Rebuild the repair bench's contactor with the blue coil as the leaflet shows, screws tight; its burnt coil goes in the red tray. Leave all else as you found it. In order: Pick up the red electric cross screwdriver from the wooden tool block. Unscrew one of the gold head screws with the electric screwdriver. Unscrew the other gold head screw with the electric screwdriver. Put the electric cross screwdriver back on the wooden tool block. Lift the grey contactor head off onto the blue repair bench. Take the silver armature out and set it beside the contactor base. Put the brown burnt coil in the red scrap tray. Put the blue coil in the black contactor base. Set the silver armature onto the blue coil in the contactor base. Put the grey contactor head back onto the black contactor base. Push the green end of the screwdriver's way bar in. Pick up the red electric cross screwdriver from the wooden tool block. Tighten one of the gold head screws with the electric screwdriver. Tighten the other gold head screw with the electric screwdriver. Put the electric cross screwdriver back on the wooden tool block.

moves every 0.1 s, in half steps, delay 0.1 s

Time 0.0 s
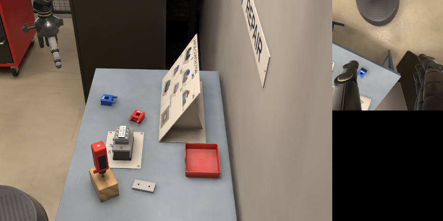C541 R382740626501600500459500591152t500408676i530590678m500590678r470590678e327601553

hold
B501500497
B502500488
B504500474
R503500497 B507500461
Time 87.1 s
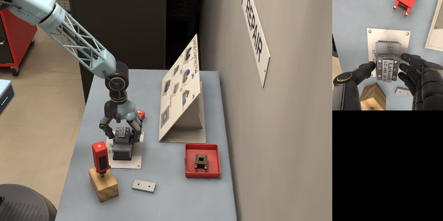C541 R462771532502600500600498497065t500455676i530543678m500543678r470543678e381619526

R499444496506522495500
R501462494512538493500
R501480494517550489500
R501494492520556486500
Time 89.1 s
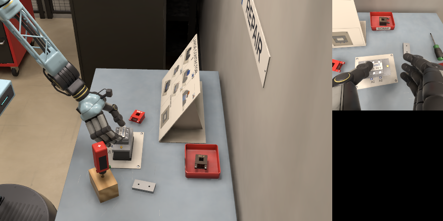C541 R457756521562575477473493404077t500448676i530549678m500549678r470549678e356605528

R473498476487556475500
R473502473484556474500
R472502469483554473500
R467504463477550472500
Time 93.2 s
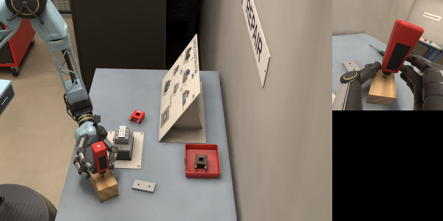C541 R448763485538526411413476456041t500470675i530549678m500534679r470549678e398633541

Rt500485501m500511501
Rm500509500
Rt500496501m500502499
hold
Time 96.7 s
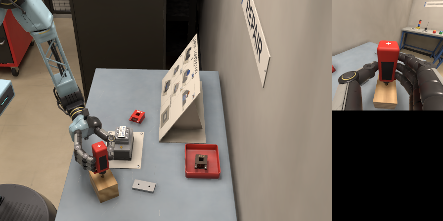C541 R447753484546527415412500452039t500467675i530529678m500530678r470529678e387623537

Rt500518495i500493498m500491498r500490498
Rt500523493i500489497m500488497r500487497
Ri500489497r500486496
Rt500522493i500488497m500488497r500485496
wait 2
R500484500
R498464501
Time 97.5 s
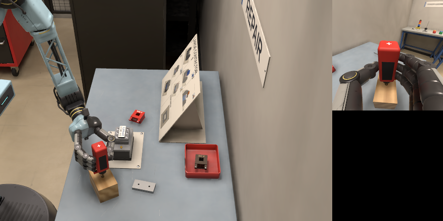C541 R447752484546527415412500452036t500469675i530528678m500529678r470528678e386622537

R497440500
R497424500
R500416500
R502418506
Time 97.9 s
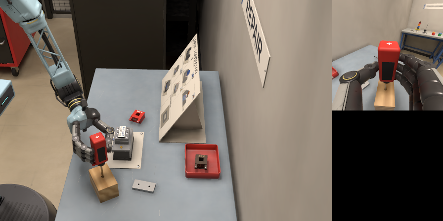C541 R447741484546527415412500452036t500469675i530528678m500529678r470528678e377616536

R511440530
R524464558
R535488587
R540500602499500498500
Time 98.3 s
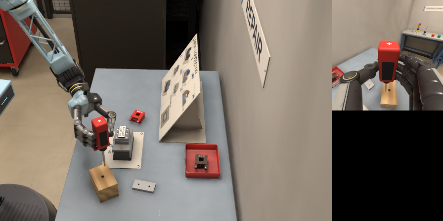C541 R450730492546527415412500452036t500469675i530529678m500529678r470528678e365609538

R541502606
R541496603
R534496589
R526504569
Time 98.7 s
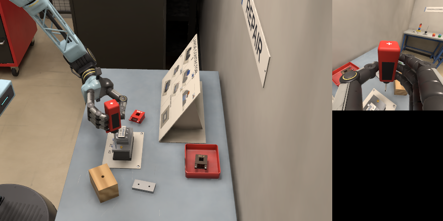C541 R458730514546526415412500452036t500469675i530528678m500528678r470528678e371613546

R515518540
R506524516
R500518500
hold
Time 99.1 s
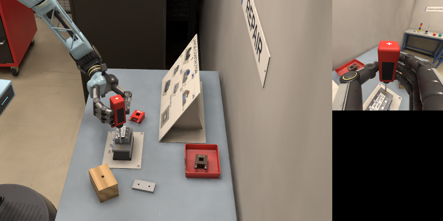C541 R460734521546526415412500452036t500469675i530528678m500528678r470528678e376617550

R499500498
hold
hold
hold
R499504498
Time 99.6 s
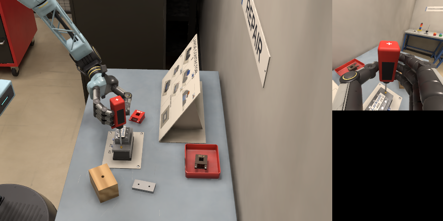C541 R460734521546526415412501452036t500469675i530528678m500528678r470528678e376617550

R499510496
R499512496
R499510498
hold
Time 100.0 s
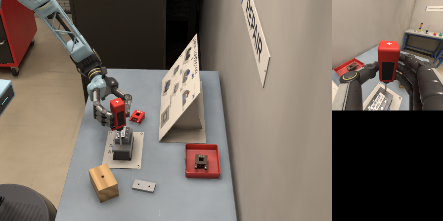C541 R460736520546526415412501452036t500469675i530528678m500528678r470528678e378618550

hold
R500498500
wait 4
R500502500
R500508500
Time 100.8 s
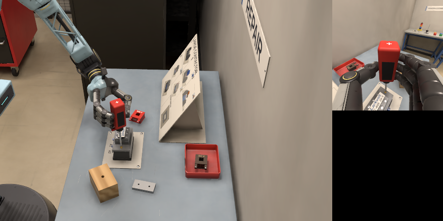C541 R460736520546526415412501452036t500469675i530528678m500528678r470528678e378618551

R500510500
R500510500
R500510500
hold
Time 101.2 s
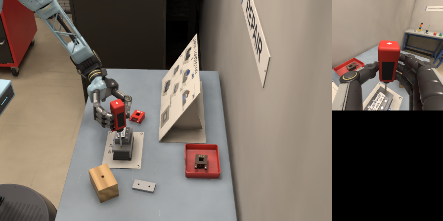C541 R460737520546526415412501452036t500469675i530529678m500528678r470528678e379619551

R500510500
hold
R500510500
hold
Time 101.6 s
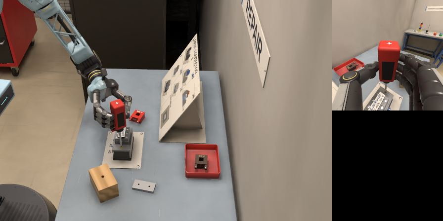C541 R460737520546526415412501452036t500469675i530528678m500528678r470528678e380619551

R500510500
hold
R500510500
hold
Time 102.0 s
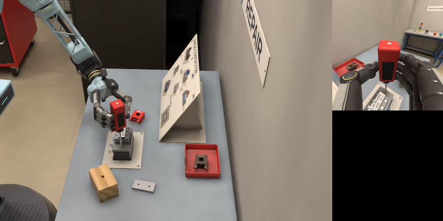C541 R460738520546526415412501452036t500469675i530528678m500528678r470528678e380619551

R500510500
hold
R500510500
hold
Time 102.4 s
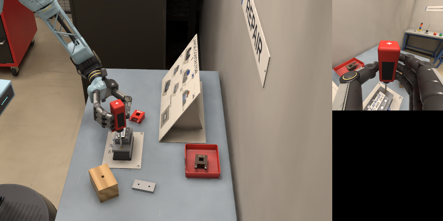C541 R460738520546526415412501452036t500469675i530528678m500528678r470528678e380619551

R500510500
hold
R500510500
hold
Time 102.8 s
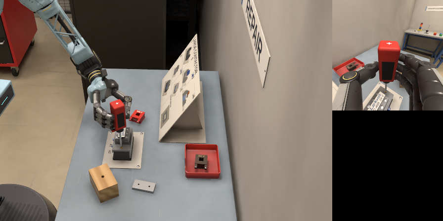C541 R460738520546526415412501452036t500469675i530528678m500528678r470528678e380619551

R502510499
Rm500487496r500486496
R500510500
hold
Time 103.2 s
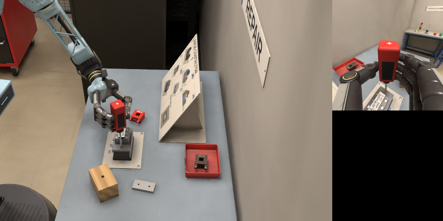C541 R460738520546526415412501452036t500469675i530528678m500528678r470528678e380619551

R500510500
hold
hold
hold
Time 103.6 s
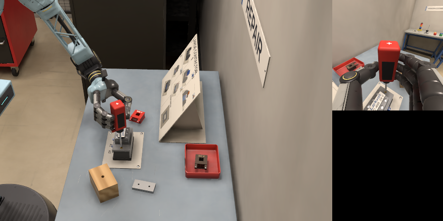C541 R460738520546526415412501452036t500469675i530528678m500528678r470528678e380619551

hold
hold
Rt500519494i500487496m500485495r500483495
hold
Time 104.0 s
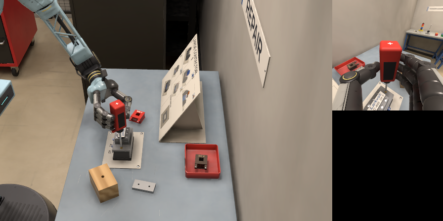C541 R460738520548526416413500451036t500470674i530529678m500530678r470530679e380619551

hold
R499504498501496502500
R499500498501490502500
R499490498501490502500
R499478498
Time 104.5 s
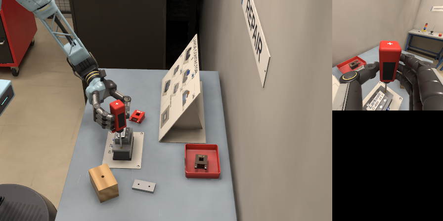C541 R460738520552526419416500446036t500470675i530529678m500529678r470529679e378618550

R499456498
R500444503
R502442519
R502450540500504500500
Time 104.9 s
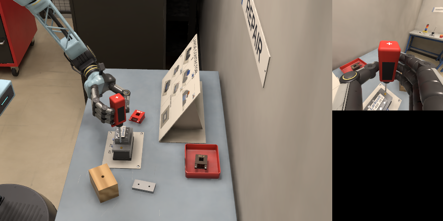C541 R460730521553527419416500445036t500469675i530529678m500529678r470529679e372614548

R502470568500506500500
R504488590499508498500
R505500597499508498500
R504506587500508500500
